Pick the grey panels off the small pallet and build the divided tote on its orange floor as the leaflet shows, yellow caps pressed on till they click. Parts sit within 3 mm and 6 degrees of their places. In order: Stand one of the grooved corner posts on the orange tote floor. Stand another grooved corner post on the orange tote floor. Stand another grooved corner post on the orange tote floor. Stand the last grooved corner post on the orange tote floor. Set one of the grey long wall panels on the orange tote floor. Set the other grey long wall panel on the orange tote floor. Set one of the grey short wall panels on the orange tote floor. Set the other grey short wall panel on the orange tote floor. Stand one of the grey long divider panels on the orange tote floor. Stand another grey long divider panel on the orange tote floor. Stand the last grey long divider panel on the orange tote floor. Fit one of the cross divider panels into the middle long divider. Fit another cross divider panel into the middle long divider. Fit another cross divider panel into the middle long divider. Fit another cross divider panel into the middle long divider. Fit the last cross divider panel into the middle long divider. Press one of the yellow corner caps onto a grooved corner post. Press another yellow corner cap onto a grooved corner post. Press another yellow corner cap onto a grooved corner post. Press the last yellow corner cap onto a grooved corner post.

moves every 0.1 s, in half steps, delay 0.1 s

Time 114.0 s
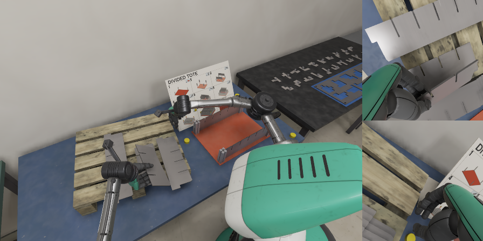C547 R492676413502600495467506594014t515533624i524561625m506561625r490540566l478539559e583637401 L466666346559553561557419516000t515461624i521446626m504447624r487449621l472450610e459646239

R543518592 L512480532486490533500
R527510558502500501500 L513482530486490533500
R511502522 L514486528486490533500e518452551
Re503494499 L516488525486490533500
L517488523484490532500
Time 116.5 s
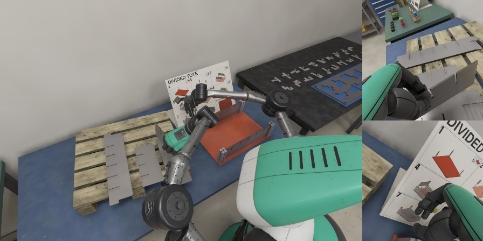C547 R513679437502600496469505595014t515533624i524561625m506561625r490540566l478539559e602640408 L488661372479593529586503551000t515461625i521446626m504447624r487449621l472450609e492616291

B483449484
B483448483
B483449483
B484452484
B486457486
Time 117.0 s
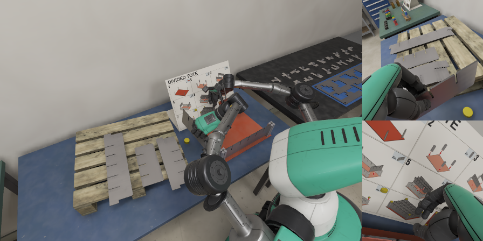C547 R546679455502600495475505597014t515533624i524561625m506561625r490540566l478539559e633640421 L517661392481594530589503546000t515461625i521446626m504447624r487449621l472450609e516616310

B488464488
B491473491
B495483494
hold
L495500497501500498500
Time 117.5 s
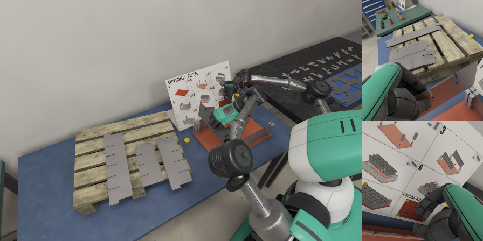C547 R566679465501600495478505597014t515533624i524561625m506561625r490540566l478539559e654640428 L535660403481593530590504543000t515461625i521446626m504447624r487449621l472450609e532616322

hold
hold
hold
hold
hold
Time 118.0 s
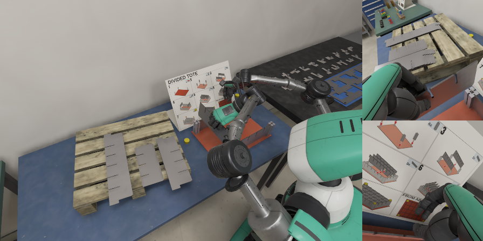C547 R565679464502600495478505598014t515533624i524561625m506561625r490540566l478539559e654640429 L534660402482594531590503543000t515461625i521446626m504447624r487449621l472450609e532616322

Lt500489496r500500501
hold
L501498498
Lt500490496r501503499
R500502500 L500500500
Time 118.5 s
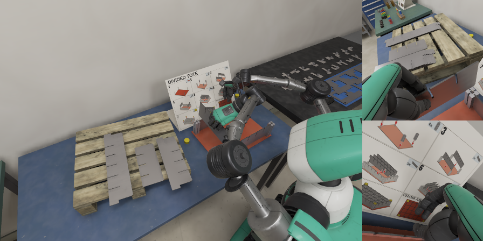C547 R565679464502600495478505598014t515533624i524561625m506561625r490540566l478539559e654640429 L534661402482594531590503543000t515460624i521446626m504447624r487448623l472450609e532616322

Re499492497 L500502500e502492501
R500502500e500482496 Le504484500
Re502472492 Le505474498
Re500470491 Le507474499
Re501466489 Le508470498
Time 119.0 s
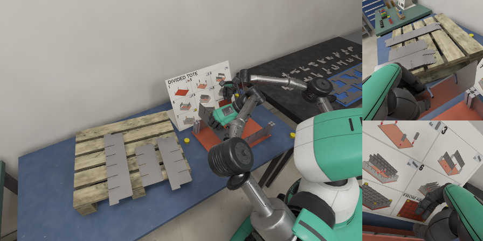C547 R565679464502600495478505597014t515533624i524561625m506561625r490540566l478539559e654637428 L534661402482593531590503543000t515460624i521446626m504447624r488450622l472450609e533613322

Re500470491 L501502498e507472499
R502500501e500468491 Le507470499
R503498499e500472491 L503498499e507474499
R501498498e499480493 L503498499e507482499
Re499488497 L501498498e503488499
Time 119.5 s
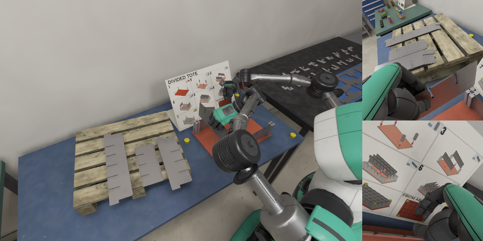C547 R565679464502600495478505597014t515533624i524561625m506561625r490540566l478539559e654629425 L534661402482593531590503544000t515460624i521446626m504447624r488450622l472450609e535605322

hold
hold
hold
Li500506498r500502499
hold
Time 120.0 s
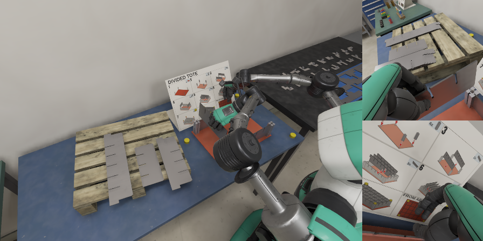C547 R565680464502600495478505597014t515533624i524561625m506561625r490540566l478539559e654627425 L534661402482594530590503544000t515460624i521446626m504447624r488450622l472450609e535604322

L500502500
L498520499498500499500
L498536499496500500500
L497544498493500501500
L497538498493498501500
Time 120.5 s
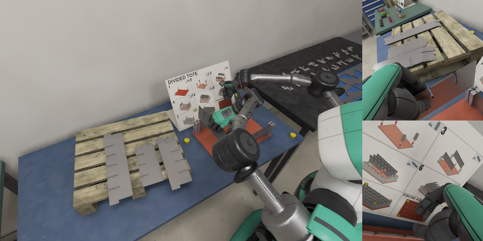C547 R565679464502600495478505597014t515533624i524561625m506561625r490540566l478539559e654627425 L534666402482594528590504543000t515460624i521446626m504447624r488450622l472450609e535606323

L498522499
L501504498500500500500
hold
L501496498
hold
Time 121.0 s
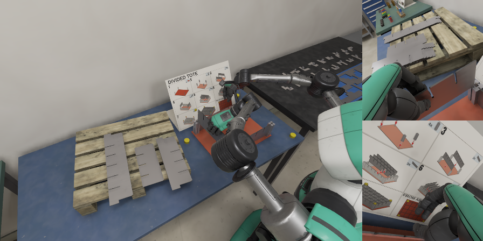C547 R565679464502600495478505597014t515533624i524561625m506561625r490540566l478539559e654627425 L533670402482595526590505544000t515460624i521446626m504447624r488450622l472450609e535609325

hold
hold
L500496500
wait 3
L503500499500502504500
L503500499499502506500
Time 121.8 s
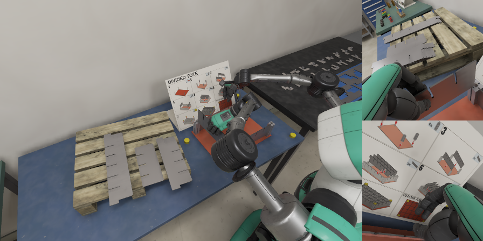C547 R565679464502600495478505597014t515533624i524561625m506561625r490540566l478539559e654627425 L533670402482595526590505544000t515460624i521446626m504447624r488450622l472450609e535609325

hold
L501500498
hold
hold
L500504500
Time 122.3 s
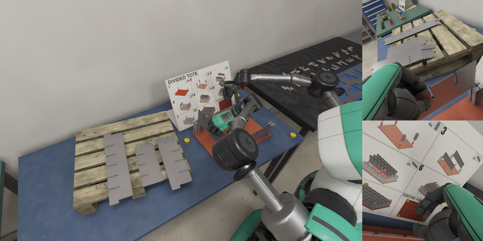C547 R565679464502600495478505597014t515533624i524561625m506561625r490540566l478539559e654627425 L533671402480594526590508543000t515460624i521446626m504447624r488450622l472450609e536609325

L500510500
L501516498
L501516498e502500501
L501510498
hold
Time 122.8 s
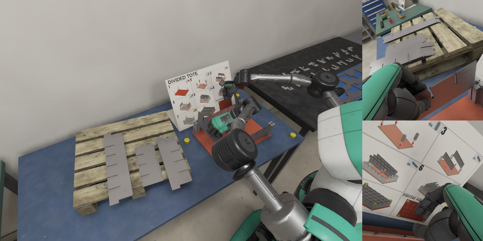C547 R565679464502600495478505597014t515533624i524561625m506561625r490540566l478539559e654627425 L533674402480594526590508543000t515460624i521446626m504447624r488450622l472450609e536610326

hold
L500506500
L500514500
L500520500
L500520500
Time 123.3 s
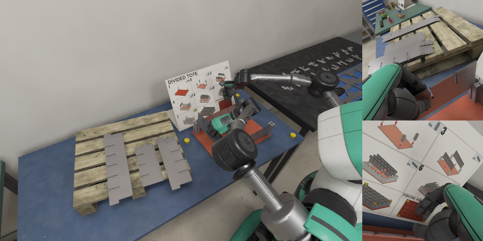C547 R565679464502600495478505597014t515533624i524561625m506561625r490540566l478539559e654627425 L533676402479594526590508543000t515460624i521446626m504447624r488450622l472450609e536610327

L501520498
L501518498
L501518498
L500518500
L500518500
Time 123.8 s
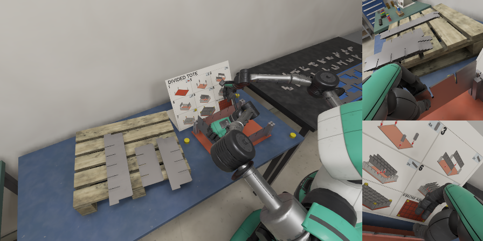C547 R565679464502600495478505597014t515533624i524561625m506561625r490540566l478539559e654627425 L533682402479594526590508543000t515460624i521446626m504447624r488450622l472450609e535613328

L500518500503500499500
L501518498
L501522498
L500534500
L500544500t500491497r500503498e505516512
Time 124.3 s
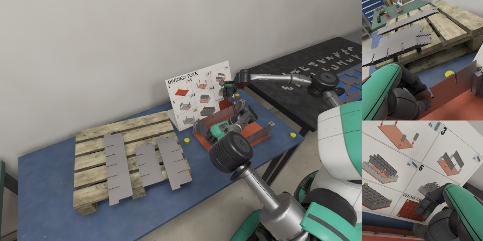C547 R565679464502600495478505597014t515533624i524561625m506561625r490540566l478539559e654627425 L533688402480594527590507543000t515460624i521446626m504447624r488450622l472450609e535616329

L501538498
L501524498
L501510498
L500502500
hold
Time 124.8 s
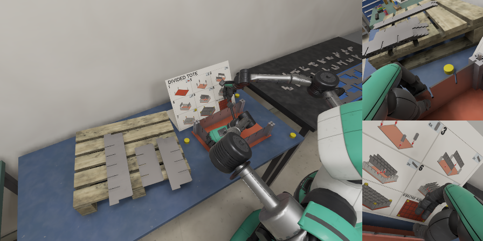C547 R565679464502600495478505597014t515533624i524561625m506561625r490540566l478539559e654627425 L533695402479594527590508543000t515461624i521446626m504447624r487450621l472450609e535619330

hold
Lt500493498i499505499r501501500
Lt500498500i500502500m500501500r500501500
Lt500501500i500499500m500499500r500499500l500499500
Lm500498500l500498500
Lt500501500i500498500m500497500r500498500l500497500
Lt500502500i500497500m500497500r500497500l500497500
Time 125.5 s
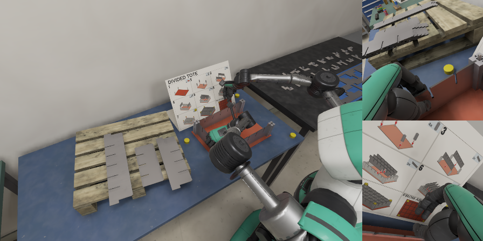C547 R565679464502600495478505597014t515533624i524561625m506561625r490540566l478539559e654627425 L533695402479594527590508543002t515462624i521444626m504446624r487449622l472448609e535619330

Lt500504500i500496500m500497500r500496500l500497500
Lt500503499i500496499r500494500l500495500
Lt500502500m500498501r500494500l500495500
Li500499500m500498501l500494500
L500496500t500503500i500498500m500496500r500495500l500493500
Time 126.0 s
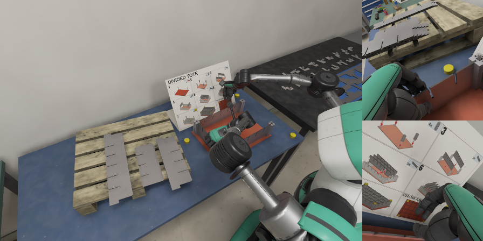C547 R565679464502600495478505597014t515533624i524561625m506561625r490540566l478539559e654627425 L533695402479594527590508543010t515466624i521440625m504442625r487442622l473442609e535619330

L500472500t500503500i500497500m500495500r500495500l500494500
L500444500t500503500
L501426498
L501426498
L500426500e508462486
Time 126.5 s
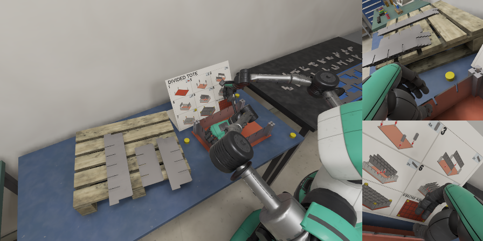C547 R565679464502600495478505597014t515533624i524561625m506561625r490540566l478539559e654627425 L533684402480594527590507543018t515469624i521437625m504437625r487436622l473435609e535615328

L499432502
L500456500
hold
hold
hold
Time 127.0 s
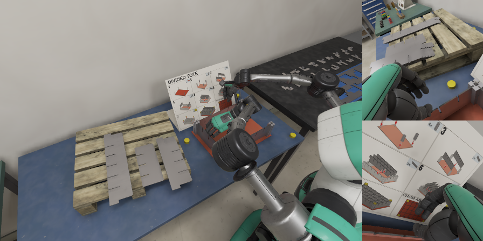C547 R565679464502600495478505597014t515533624i524561625m506561625r490540566l478539559e654627425 L533672402480594527590507543018t515469624i521437625m504437625r487436622l473435609e535609325

hold
R519474465
R535454437
R531460448
R514484478
hold
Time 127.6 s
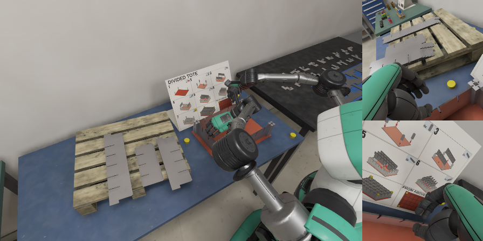C547 R569673456501600496478504597014t515533624i524561625m506561625r490540566l478539559e660625424 L533672402480594527590507543018t515469624i521437625m504437625r487436622l473435609e535609325

hold
hold
hold
B502503501
B507512505
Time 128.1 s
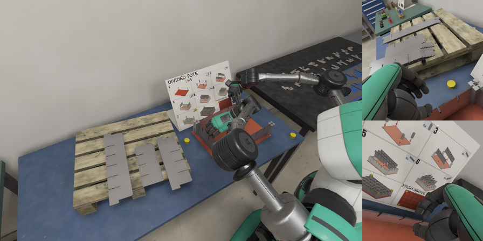C547 R570673456501600495478505597014t515533624i524561625m506561625r490540566l478539559e660625424 L533673402480594527590507543018t515469624i521437625m504437625r487436622l473435609e535609325

B514524511
B521536517
L489502496 B526546522
B529553524
B530555525
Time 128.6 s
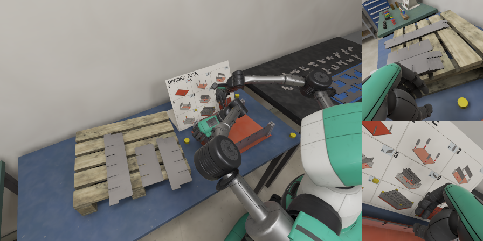C547 R548673449501600495474505596014t515533624i524561625m506561625r490540566l478539559e639625422 L514673394478594526588507547018t515469624i521437625m504437625r487436622l473435609e519609317

B530553524
B527548523
B523540519
B517529514
B509516507
